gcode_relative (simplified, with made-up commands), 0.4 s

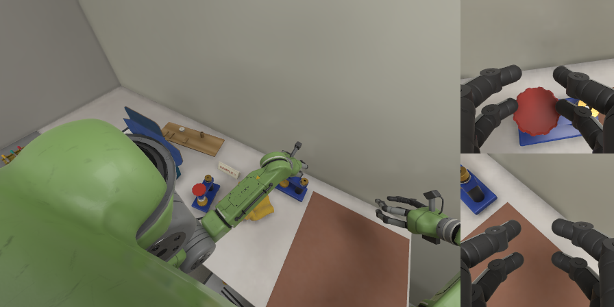R 601 -199 1068, 44 55 -71, 78 -63 0, 28, tips 18 -22 147, 18 22 146, -18 22 147, -18 -22 147. L 596 122 1033, 75 -6 -66, -7 -100 0, 28, tips 18 22 146, 18 -23 147, -18 -27 146, -18 27 146. Base. Head 39 51. Camera 92 47 1646, 48 39 -78, 63 -78 0

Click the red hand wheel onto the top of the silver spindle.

T1 G91 G1 X0.0 Y0.0 Z0.0 A0.0 B0.0 C0.0 S28.3
T2 G91 G1 X-1.3 Y0.4 Z-8.4 A0.0 B0.0 C0.0 S16.9
T2 M100 (thumb) 0.0 -5.7 -2.1
T2 M100 (index) 0.0 8.8 -3.0
T2 M100 (middle) 0.0 8.2 -2.0
T2 M100 (ring) 0.0 -8.1 -2.0
